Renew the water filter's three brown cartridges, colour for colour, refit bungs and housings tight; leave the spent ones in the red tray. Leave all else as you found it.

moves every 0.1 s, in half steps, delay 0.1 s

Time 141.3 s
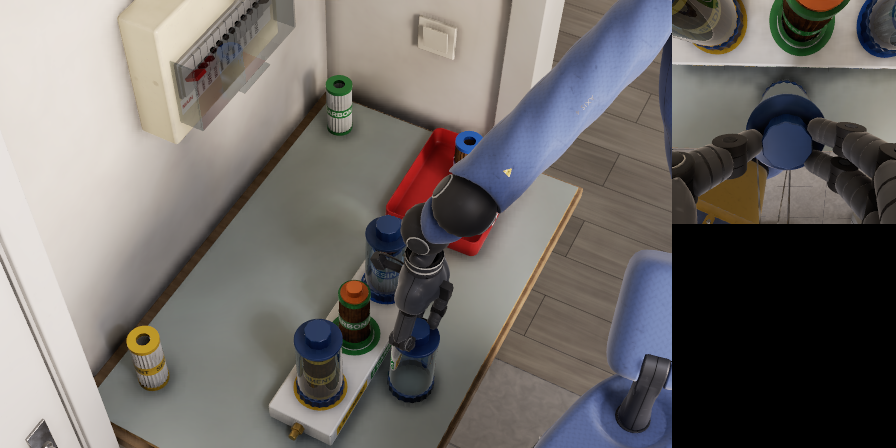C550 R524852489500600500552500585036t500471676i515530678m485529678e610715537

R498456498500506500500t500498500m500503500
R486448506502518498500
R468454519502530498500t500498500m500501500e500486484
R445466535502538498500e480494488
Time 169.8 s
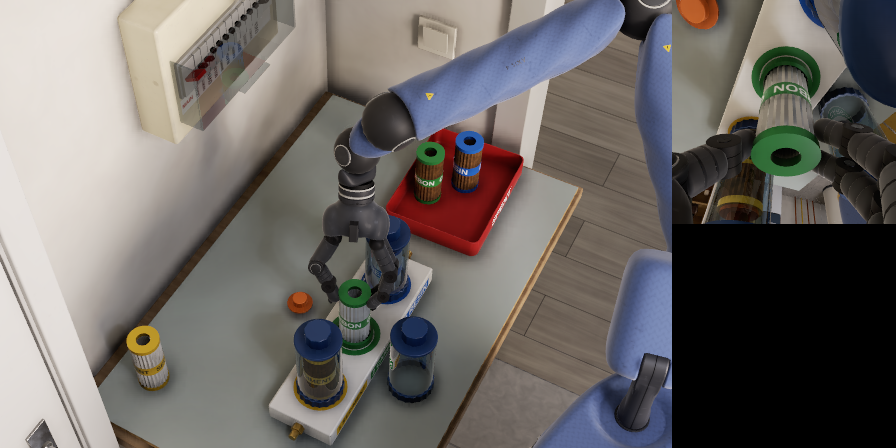C550 R498858511497590457599498490045t500466676i515534677m485533677e608743562

R498500496t500501500i500499500m500499500
R498500496500498500500t500499500i500501500m500501500
R498498498t500497500i500502500m500502500
R500488498t500497500i500503500m500503500e500492494
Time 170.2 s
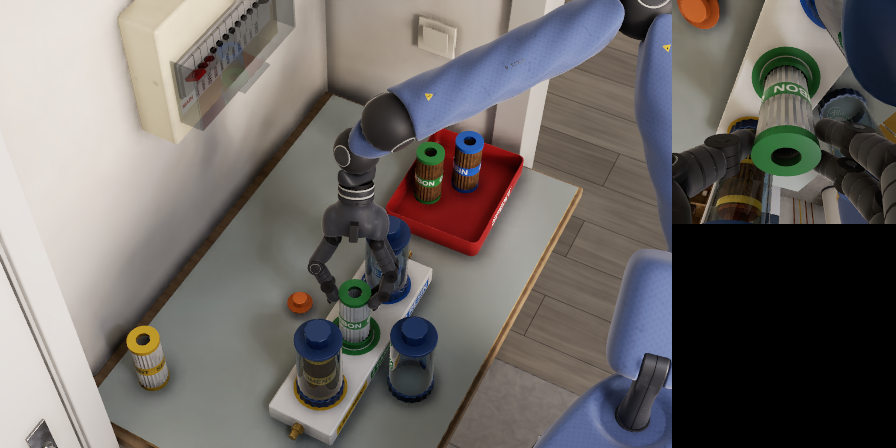C550 R498858511498591458600498491049t500464676i515536678m485535678e608743561

R500472496t500497500i500503500m500503500
R500442496m500503500
R500424496t500498500i500501500
R498442496t500498500
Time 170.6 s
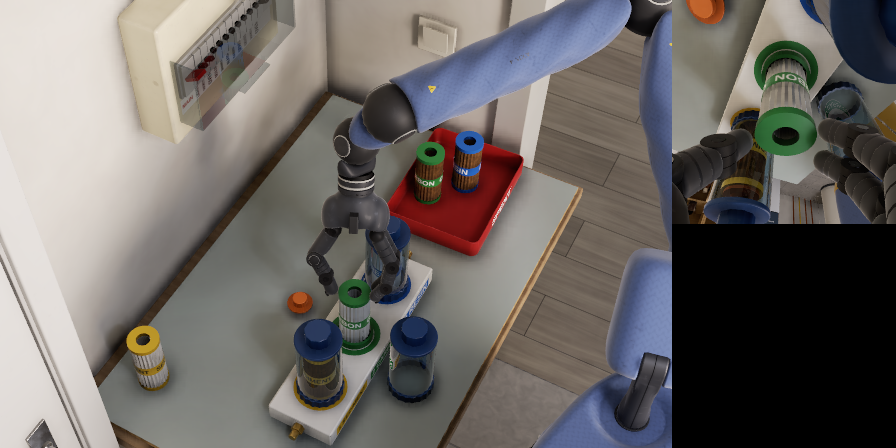C550 R498850511498591458600498491055t500461676i515539678m485538678e609739560

hold
Ri500501500
hold
hold
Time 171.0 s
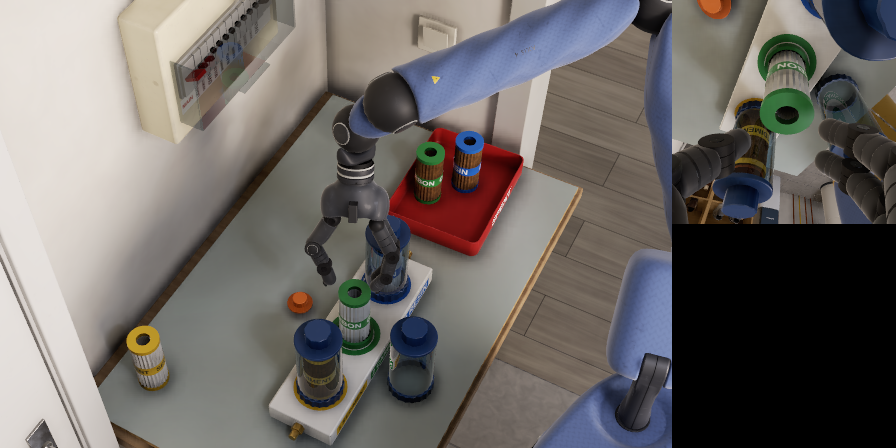C550 R498845511498591458600498491057t500460676i515539678m485539678e611737558

hold
R502496496
R502496498
hold
